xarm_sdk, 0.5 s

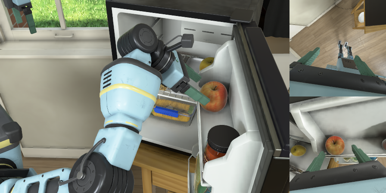R 516 -437 1428, 59 -44 -68, -60 -80 0, 86. L 351 251 1431, 0 0 -100, 0 -100 0, 110. Camera 15 -830 1906, 49 61 -62, 75 -66 -4
right.set_servo_cartesian([515.8, -436.9, 1427.7, -179.8, -47.0, -36.9])
right.set_gripper_position(668)
left.set_servo_cartesian([351.2, 251.4, 1431.1, 180.0, -0.1, 0.0])
left.set_gripper_position(850)

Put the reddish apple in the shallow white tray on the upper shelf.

right.set_servo_cartesian([549.1, -461.7, 1388.2, -179.8, -47.0, -36.4])
left.set_servo_cartesian([351.3, 252.0, 1430.1, 180.0, 0.0, 0.0])
